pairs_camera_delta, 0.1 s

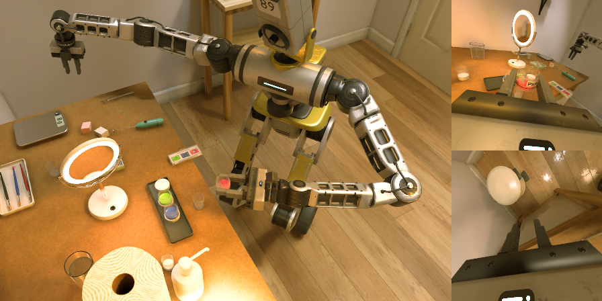R -590 -310 1461, -10 65 76, 99 3 10, 30. L -11 93 1043, -99 -11 10, 15 -74 66, 40. Base. Camera 1706, 0 -67 -75

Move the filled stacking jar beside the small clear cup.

R: position x=+0 y=-1 z=+0 rotation rx=+0.0 ry=+0.0 rz=+0.0 | L: position x=+0 y=+0 z=+0 grip=-10
